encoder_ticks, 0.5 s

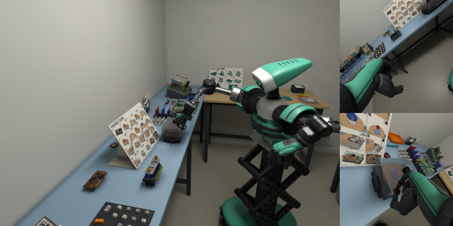R joints 115 46 -110 99 73 -105 129, 531 -279 108, 0 1 -100, 17 -99 -1, 8, tips 18 31 106, 18 62 108, 7 45 63, -11 42 56, -22 42 51. L joints 81 121 -55 124 124 -68 -24, 331 403 225, -1 0 -100, -87 50 0, 21, tips 15 -22 125, 15 -72 126, 7 -43 74, -10 -40 66, -21 -39 60. Torso joints 234. Base. Camera 955 1002 762, -25 -90 -37, -96 27 -2
3361,2568,793,3171,2877,859,3514,8,18,31,106,18,62,108,7,45,63,-11,42,56,-22,42,51,2971,3430,1419,3464,3454,1278,1777,21,15,-22,125,15,-72,126,7,-43,74,-10,-40,66,-21,-39,60,234,0,0,2048

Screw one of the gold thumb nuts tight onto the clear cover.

3384,2418,702,2917,3154,769,3852,0,17,36,104,19,55,104,7,45,63,-10,42,56,-22,42,51,2962,3436,1429,3464,3463,1280,1773,21,15,-22,125,15,-72,126,7,-43,74,-10,-40,66,-21,-39,59,232,0,0,2048
